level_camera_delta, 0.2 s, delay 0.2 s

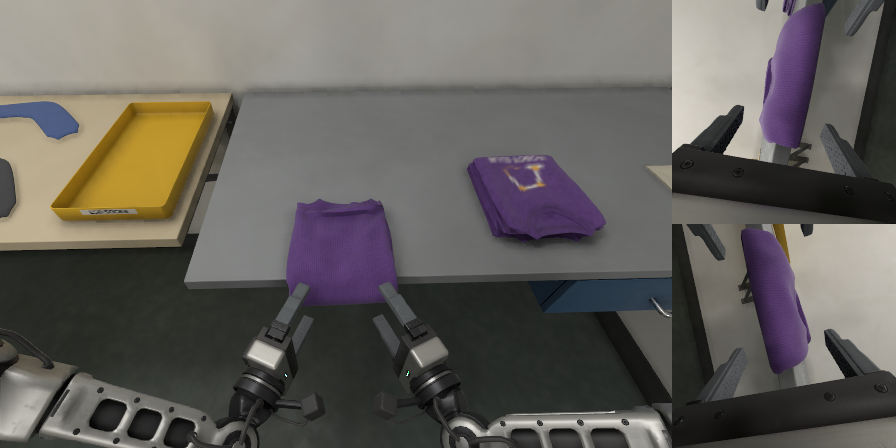R 80 501 252, -43 5 90, 0 -100 5, 94. L -53 500 250, 39 5 92, 0 100 -6, 93. Base. Head 0 49. Camera 1302, 0 75 66, 100 0 0

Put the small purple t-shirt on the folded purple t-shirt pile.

R500500530501500500500 L500501530501500500500 E499499
